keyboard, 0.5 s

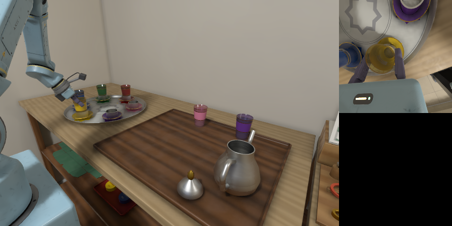R -391 264 737, 48 83 30, 53 0 -85, 55. Base. Camera 346, 0 39 92, 100 0 0

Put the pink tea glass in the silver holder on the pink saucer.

> d1 r3 s1 z14
